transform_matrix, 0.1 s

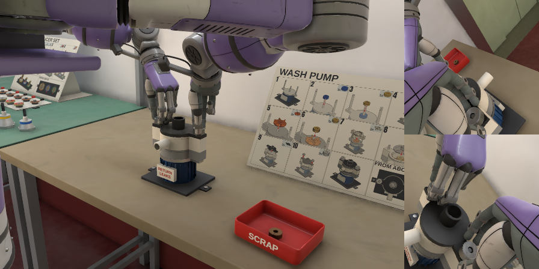R 468 -61 155, 0 -1 -100, 83 57 -1, 31, tips 15 23 125, 24 69 125, 6 70 125, -10 42 59. L 468 63 155, 0 1 -100, 34 94 1, 31, tips 15 -23 125, 24 -69 125, 7 -69 126, -11 -42 59. Base. Camera -167 -525 416, 77 55 -33, 59 -81 3
right matrix: -0.565 0.825 -0.002 0.468 0.825 0.565 -0.009 -0.061 -0.006 -0.007 -1.000 0.155; gripper: 0.031; thumb: 0.015 0.023 0.125; index: 0.024 0.069 0.125; middle: 0.006 0.070 0.125; ring: -0.010 0.042 0.059
left matrix: -0.940 0.342 -0.002 0.468 0.342 0.940 0.013 0.063 0.006 0.012 -1.000 0.155; gripper: 0.031; thumb: 0.015 -0.023 0.125; index: 0.024 -0.069 0.125; middle: 0.007 -0.069 0.126; ring: -0.011 -0.042 0.059
base: 0.000 0.000 0.000

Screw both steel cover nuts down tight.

right matrix: -0.795 0.607 -0.007 0.468 0.607 0.795 -0.003 -0.062 0.004 -0.007 -1.000 0.155; thumb: 0.015 0.023 0.124; ring: -0.010 0.040 0.065
left matrix: -1.000 0.019 -0.001 0.469 0.019 1.000 0.000 0.063 0.001 0.000 -1.000 0.155; thumb: 0.015 -0.024 0.124; middle: 0.007 -0.070 0.126; ring: -0.010 -0.041 0.063
